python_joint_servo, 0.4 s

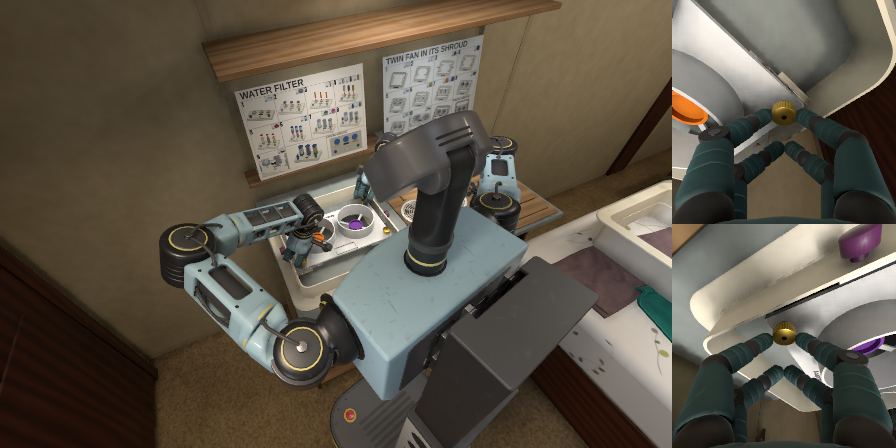R joints 81 63 -87 99 -88 65 73, 533 -250 84, 23 29 -93, -78 62 1, 21, tips 19 -18 131, 19 19 132, -19 7 127, -19 -8 127. L joints 104 22 -113 109 -98 77 -150, 446 67 76, 24 15 -96, -53 85 0, 22, tips 19 19 131, 19 -19 131, -19 -7 127, -19 8 128. Torso joints 649. Base. Camera -133 283 828, 59 -37 -72, -58 -81 -6
right.servo_j([1.421, 1.103, -1.525, 1.724, -1.537, 1.130, 1.267])
right.gripper.move(0.021)
right.move_thumb(0.019, -0.018, 0.131)
right.move_index(0.019, 0.019, 0.132)
right.move_middle(-0.019, 0.007, 0.127)
right.move_ring(-0.019, -0.008, 0.127)
left.servo_j([1.821, 0.386, -1.968, 1.908, -1.708, 1.348, -2.621])
left.gripper.move(0.022)
left.move_thumb(0.019, 0.019, 0.131)
left.move_index(0.019, -0.019, 0.131)
left.move_middle(-0.019, -0.007, 0.127)
left.move_ring(-0.019, 0.008, 0.128)
torso.move(0.649)
base.move(0.000, 0.000, 0.000)

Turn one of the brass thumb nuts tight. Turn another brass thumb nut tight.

right.servo_j([1.353, 1.026, -1.432, 1.463, -1.202, 1.304, 0.366])
right.gripper.move(0.030)
right.move_thumb(0.019, -0.023, 0.131)
right.move_index(0.019, 0.023, 0.131)
right.move_middle(-0.019, 0.022, 0.131)
right.move_ring(-0.019, -0.022, 0.130)
left.servo_j([1.794, 0.287, -1.954, 1.741, -1.531, 1.501, -1.974])
left.gripper.move(0.030)
left.move_thumb(0.019, 0.023, 0.131)
left.move_index(0.019, -0.024, 0.130)
left.move_middle(-0.019, -0.021, 0.131)
left.move_ring(-0.019, 0.022, 0.130)
torso.move(0.650)
